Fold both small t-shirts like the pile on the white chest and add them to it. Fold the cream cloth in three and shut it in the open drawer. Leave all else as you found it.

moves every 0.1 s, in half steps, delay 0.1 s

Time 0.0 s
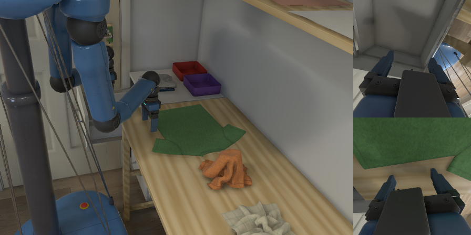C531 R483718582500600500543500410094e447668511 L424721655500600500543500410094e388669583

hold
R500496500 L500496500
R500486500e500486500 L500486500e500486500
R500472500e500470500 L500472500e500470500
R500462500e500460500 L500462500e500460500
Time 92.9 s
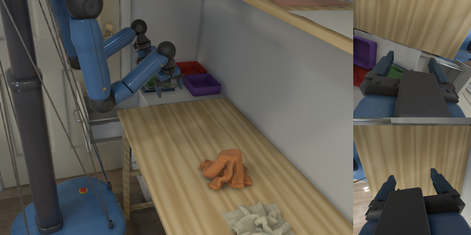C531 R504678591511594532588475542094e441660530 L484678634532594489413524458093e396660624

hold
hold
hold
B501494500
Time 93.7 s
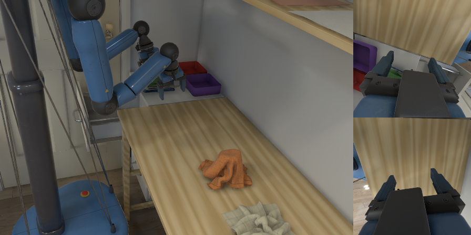C531 R508678584511594531588476542094e445660525 L488678628532594488413524458093e400660618

R505500493 B506445500
B506444500
L500500500 B506445501
B506448501
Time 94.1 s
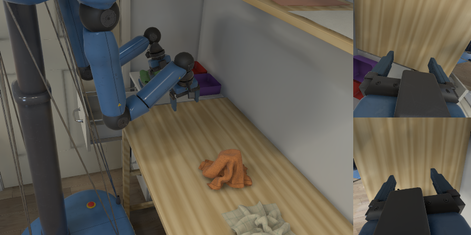C531 R523678562511594532588476542094e457660505 L502678605532594488413524458093e412660598

B505453500
B504461500
B504471500
B502483500
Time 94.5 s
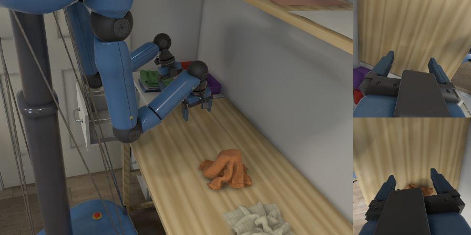C531 R533678545511594532588476542094e469660486 L513678588532594489413524458093e424659579

B501493500
B502493500
B504483500
B507470500
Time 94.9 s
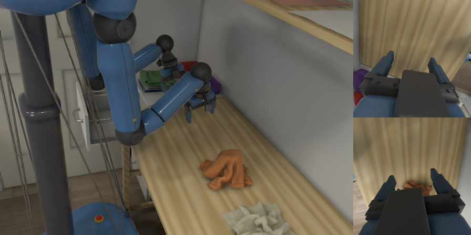C531 R535678542511594531588476542094e472660482 L514678586532594488413524458093e427659575

B510459500
B512450499
B514444500
B515440500
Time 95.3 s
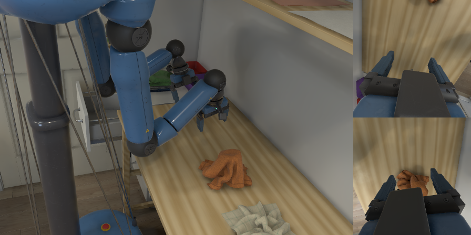C531 R548678526511594531588476542094e483660468 L528678569532594488413524458093e438660562

B515440500
B514441500
B514445500
B513450500
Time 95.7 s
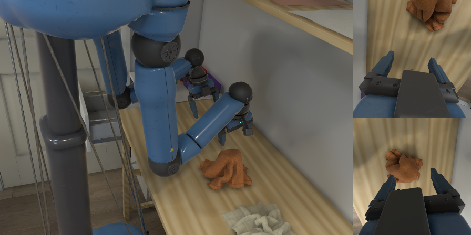C531 R566678505511594531588476542094e501660447 L545678548532594488413524458093e456659540

B511456500
B508465500
B506476500
B503488500
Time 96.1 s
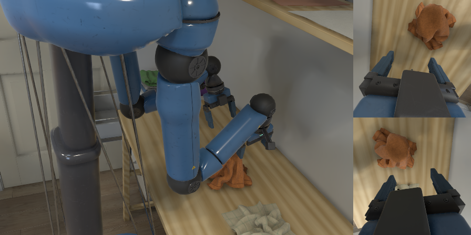C531 R579678490510594532588476542094e514660431 L558678533531594489413524458093e469659524

hold
hold
hold
hold
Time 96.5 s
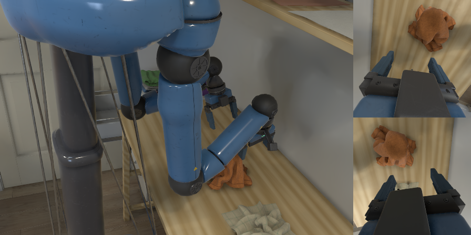C531 R579678489511594531588476542094e516660429 L558678533532594488413524458093e471659522

hold
hold
hold
hold
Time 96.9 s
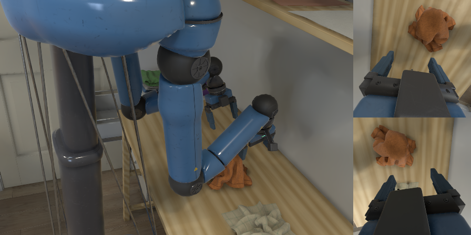C531 R579678489511594532588476542094e516660429 L559678532532594488413524458093e471660522

hold
hold
R503504499498492499500 L496500494500494500500
R505508498496484499493 L489500489497488501496
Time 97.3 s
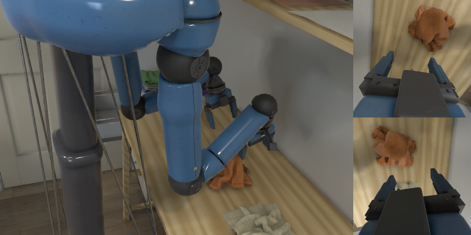C531 R579678489511594531587476543094e516660429 L558678532532594488413524457093e471659522

R505510498496478499500 L484502485496482500500
R505514498494474500489 L481502482496476500493
R507514498492470499500 L479502483495474502500
R507514498493470497490 L479502483495476502497
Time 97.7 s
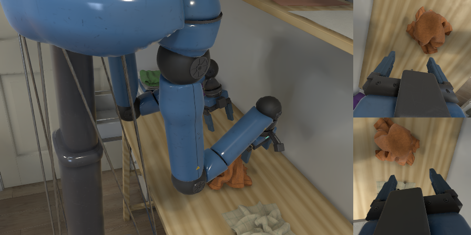C531 R580681489506596529578478559083e518659430 L555678529533594491421522443086e466660520

R507516498493470497500 L479502481495476502500
R508516497494470498496 L479502481496476500497
R508514497494470498500 L477502481496476500500
R505514498492470499496 L477502481495474502497
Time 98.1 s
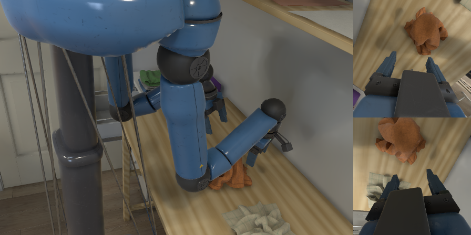C531 R582684488501597525561480577075e521659432 L550679525533594494433519429080e461660519

R507514498492470499500 L479502483495474502500
R508516497493470497495 L479504483493476502496
R508516497493470497500 L479502483494476500500
R507514498494470498496 L479502481496476500500
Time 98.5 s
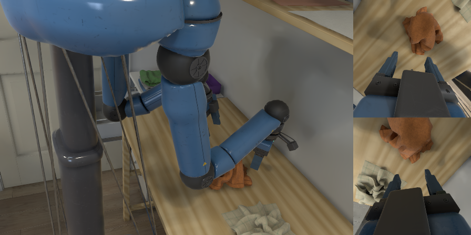C531 R584688487497598518541484590066e524658434 L545680521533594496448515416073e455660518

R508514497494470498500 L479502481495476502500
R508516497493472497497 L479502481495476502494
R506520502494472498500 L483504478496474500500
R502522505497470497497 L488506476494472498496
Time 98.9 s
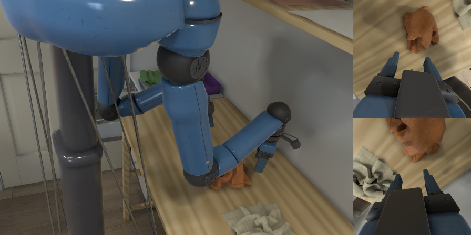C531 R585692487495599512519489598059e526657435 L540680517533594499465511407067e450660519

R501524509498472495500 L490506475494470498500
R498526510500472496497 L495504473494470498496
R498526510499472497500 L495504473494470498500
R498528510499472497500 L495506473493470495496
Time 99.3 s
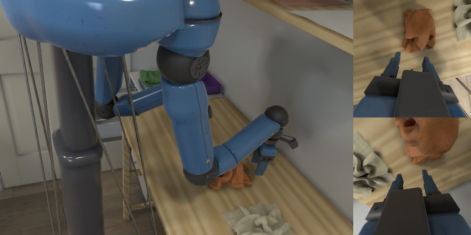C531 R585697489495599510496490599053e526657436 L539681511534594503488508401059e447659521

R499528513501472496500 L495506473493470495500
R498528512501472496495 L494506472494470498496
R496526511500472496500 L494506472494470498500
R498526510500472496500 L495506473495472496500
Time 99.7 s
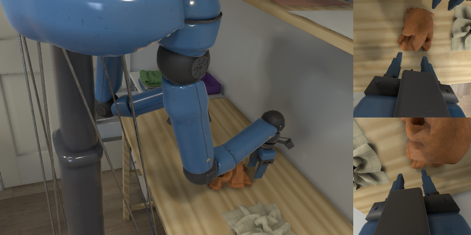C531 R585704492496600509474490596048e526657437 L537683505536593507512504401051e446659523

R499520508501478498500 L498504478495478496500
R500516506501486498500 L499502487496484499500
R499520504 L498502493
R497528501
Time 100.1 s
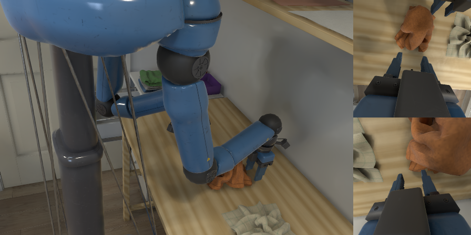C531 R585709493496600508460491591048e526657438 L537684501536593510527500404051e447659524

R497530501500500500500
R499530502
R499532502
R499530502
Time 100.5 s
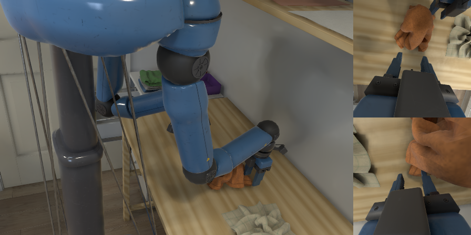C531 R585716494496600508460491591048e526657438 L537684500536593510527500404051e448659524

R499522502
R499514502
R500512500
R500512500
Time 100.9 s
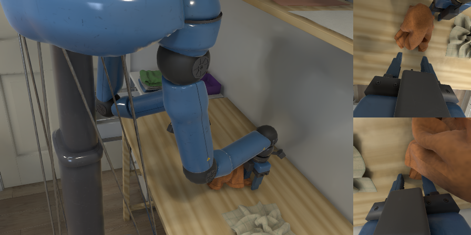C531 R585720494496600508460491591048e526657438 L537684500536593510527500404051e448659524

hold
hold
hold
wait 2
R497504501500500500493
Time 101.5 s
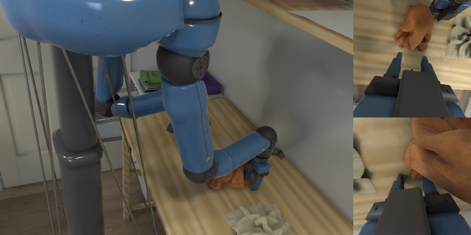C531 R585721494497600508460492591048e526657438 L536684500536593510527500404051e448659524

R497504503500500500487
R496504505
R495504507502500501481
R495504509
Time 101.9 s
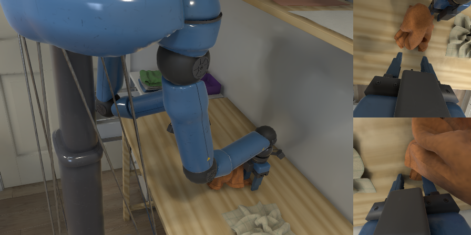C531 R584721494497600507460492591044e526657438 L537684500536593510527500404051e448659524

R495504507502500501487
R496502505
R497502503500500500492
R497504503
